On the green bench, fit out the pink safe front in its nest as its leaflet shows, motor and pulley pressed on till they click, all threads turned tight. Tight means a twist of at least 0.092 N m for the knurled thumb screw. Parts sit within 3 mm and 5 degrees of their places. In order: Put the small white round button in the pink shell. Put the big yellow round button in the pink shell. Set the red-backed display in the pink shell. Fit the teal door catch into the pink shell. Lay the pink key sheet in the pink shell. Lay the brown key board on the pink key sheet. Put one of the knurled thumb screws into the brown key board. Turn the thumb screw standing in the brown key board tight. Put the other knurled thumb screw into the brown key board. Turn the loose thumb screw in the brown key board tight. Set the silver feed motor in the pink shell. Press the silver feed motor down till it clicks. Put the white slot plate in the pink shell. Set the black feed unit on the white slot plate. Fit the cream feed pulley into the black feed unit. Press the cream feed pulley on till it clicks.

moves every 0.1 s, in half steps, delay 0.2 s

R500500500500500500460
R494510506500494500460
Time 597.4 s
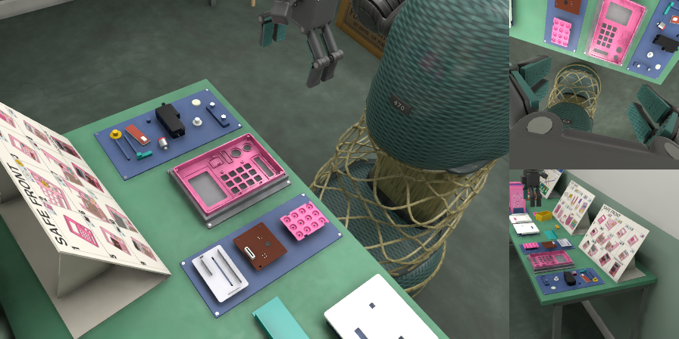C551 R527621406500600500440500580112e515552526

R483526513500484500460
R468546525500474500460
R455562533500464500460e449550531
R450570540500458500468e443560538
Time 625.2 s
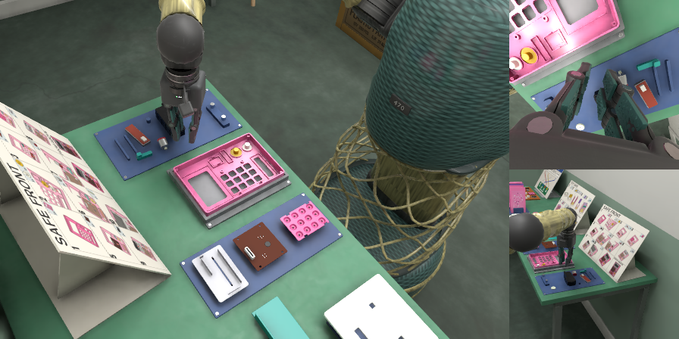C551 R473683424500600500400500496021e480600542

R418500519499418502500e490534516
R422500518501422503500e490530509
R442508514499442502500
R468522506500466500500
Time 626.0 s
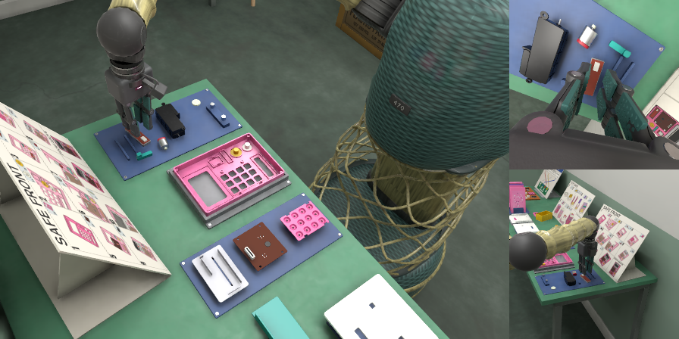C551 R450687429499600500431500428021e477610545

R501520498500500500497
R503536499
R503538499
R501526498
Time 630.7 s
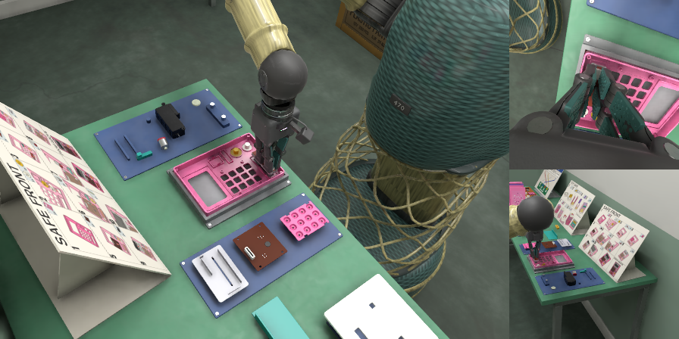C551 R523689409499600500419499442007e481592515

R500510500
R500510500
R500508500
hold
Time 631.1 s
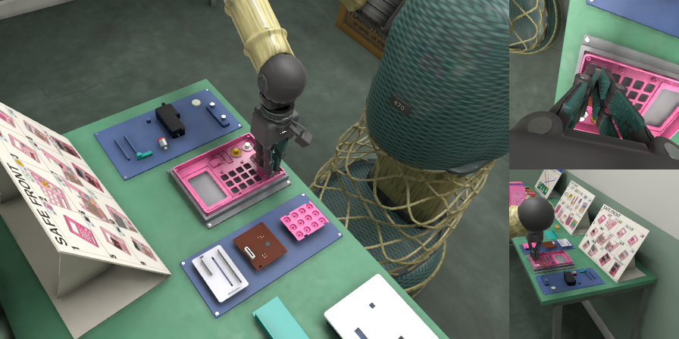C551 R523692409499600500419499442007e481593514

R500502500
hold
hold
R500500500
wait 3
R501500498500500500505
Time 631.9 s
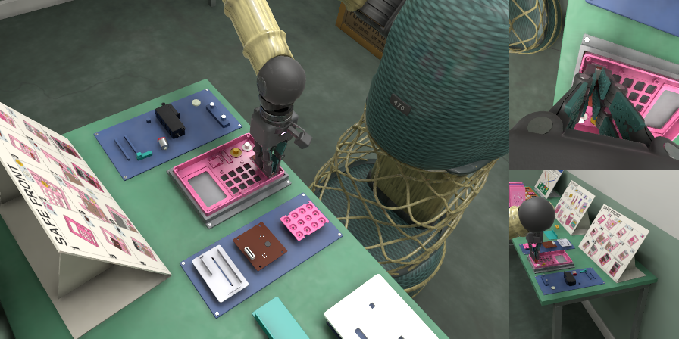C551 R523692409499600500419499442007e480593514

hold
hold
hold
R502496501
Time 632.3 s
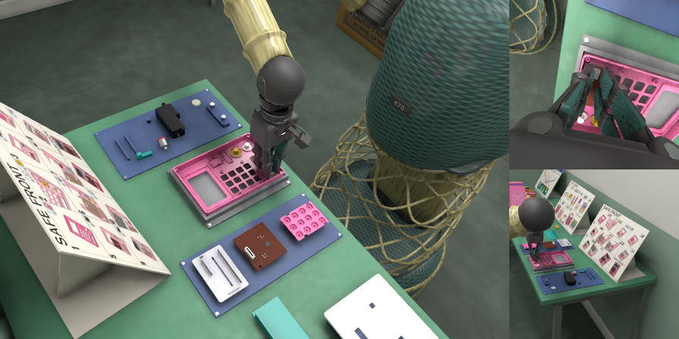C551 R523692409499600500419499442012e480593514

R502484501
R497470501500498500500
R487460502500490500500
R465462505500478500509e496508530
R436476508500458500500e487528540
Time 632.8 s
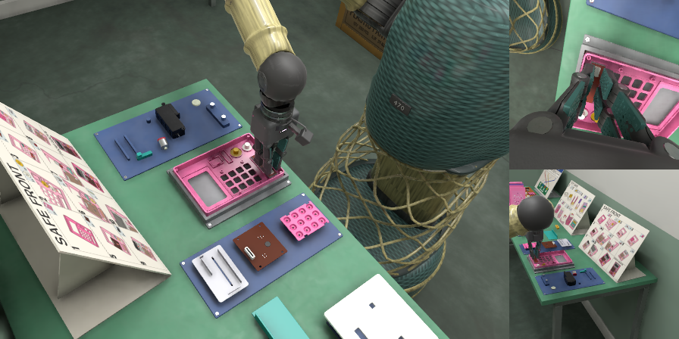C551 R522688409499600500420499440012e482591517

R414492511502444501500e481542542
R403498512502438501500
R403496512500436500500
R403496512500436500500
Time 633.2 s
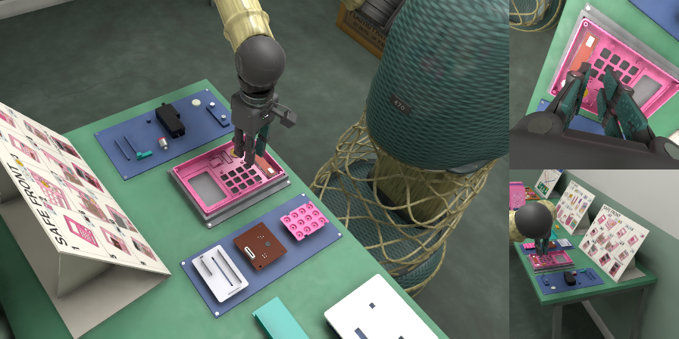C551 R507683411500600500444500417021e478598526

R403498512499436502500e488538530
R403498512499436502500e488538528
R403498512499436502500e490534522
R403496512499436502500e492528516
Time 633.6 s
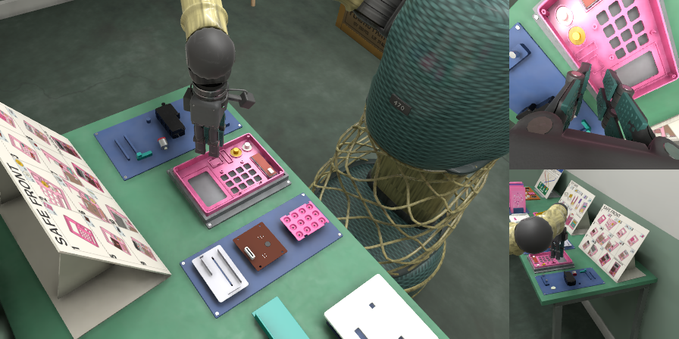C551 R483683413500600500495500400021e475606533

R406498510501436503500e492526510
R412498510501440503500e492524506
R427506509500452500500
R454518504500470500500
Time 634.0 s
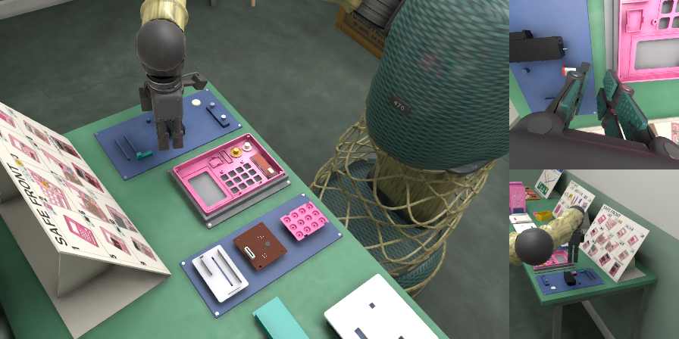C551 R463682416500600500540500409021e474613535

R481522500499484502500
R496512499
hold
hold
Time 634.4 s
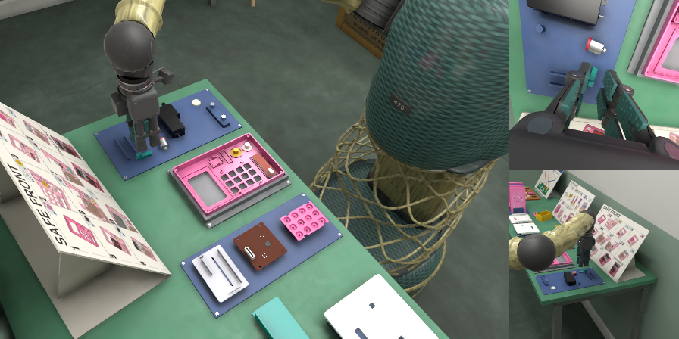C551 R456685416500600500554500416021e473615536

hold
R501518498502502501497
R501536498503504499500
R501538498
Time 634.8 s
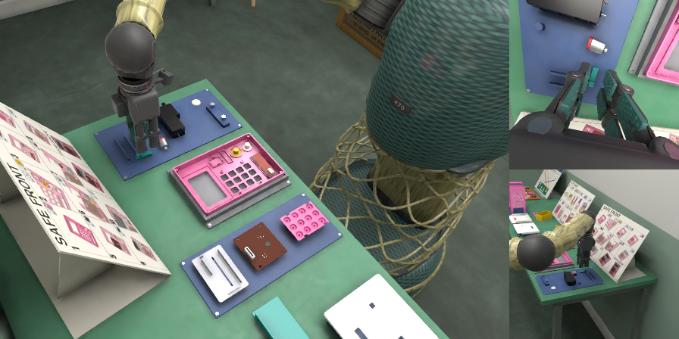C551 R456687416499600500553500415021e473615535

R503528499
R503512499e497512503
hold
R500500500
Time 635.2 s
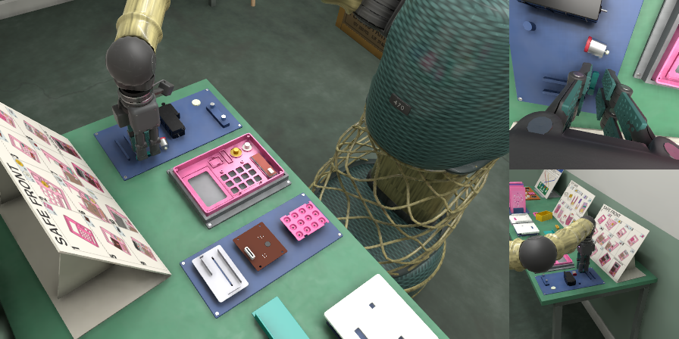C551 R457693416500600501552501415018e472618534

R502500501500500500494
hold
hold
hold
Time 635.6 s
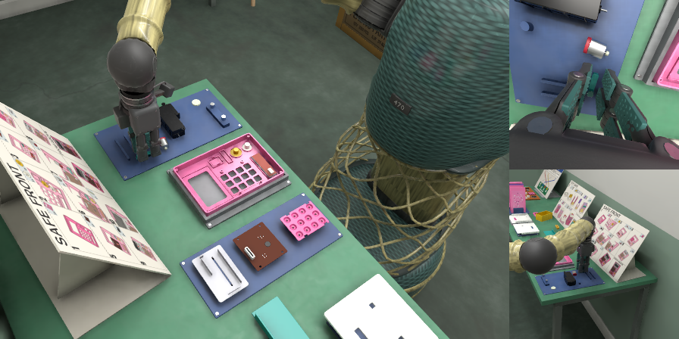C551 R457693416500600501552500415013e472618534

R500500500500500500495
hold
hold
hold
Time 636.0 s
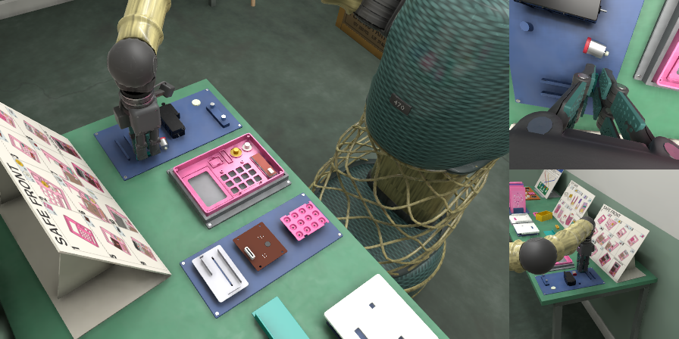C551 R456693416500600501552500415008e472618534

R501486498
R503472499500504500500
R517462499499516502500
R536462500499532502500
R560472497500554500500e509476503
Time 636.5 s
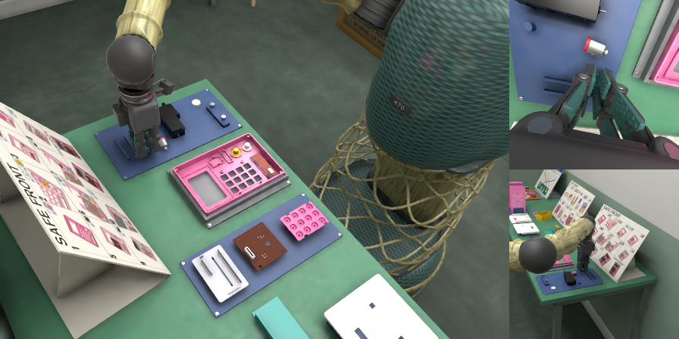C551 R457690416500600500550500413008e472615535

R578484495500574500500e508476501
R586492495500582500500e510472497
R588490496500584500500e511466493
R590490497501584498500e512464489
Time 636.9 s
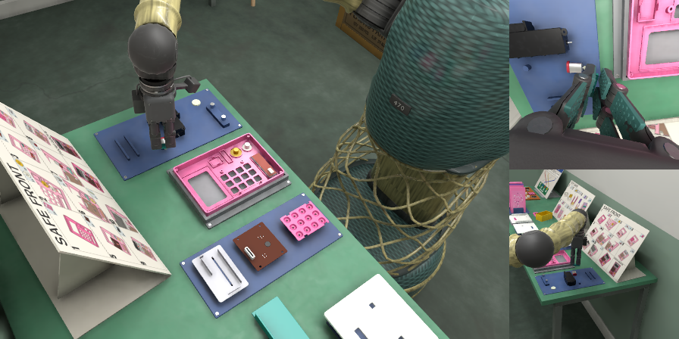C551 R471684416499600500507500400008e475610535

R588490496501584498500e513462487
R586494495500582500500e514462484
R582502496500578500500e513466481
R565512496499564497500
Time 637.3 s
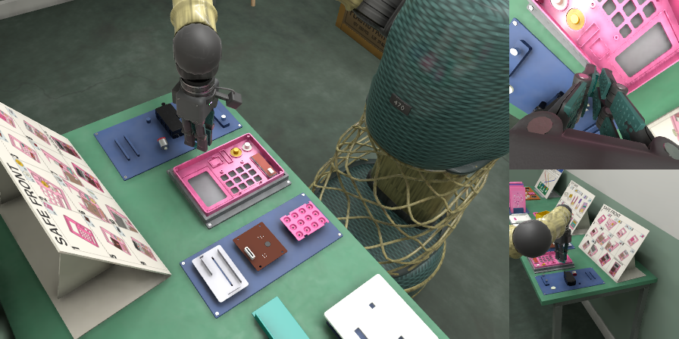C551 R490683415499600500447500415008e478601533

R537526498499538497500
R513526498500516500500
R503516499
hold
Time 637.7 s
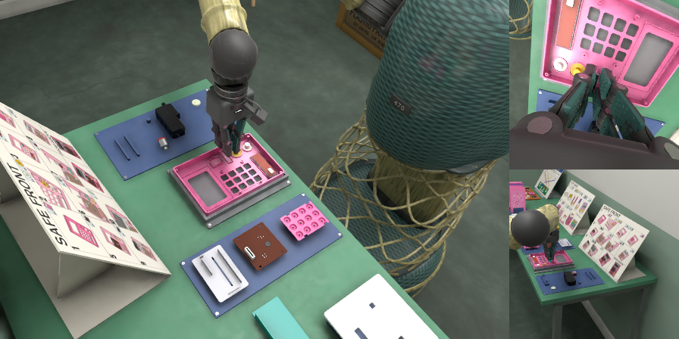C551 R501687415499600500419499442008e479598529

hold
hold
R500502500
R502506501499498497500
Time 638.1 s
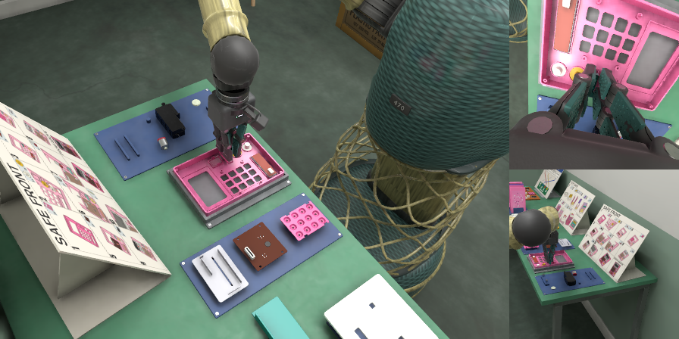C551 R501687415499600500419499442008e479598529

R502510501
R500510500
R500510500
R500508500
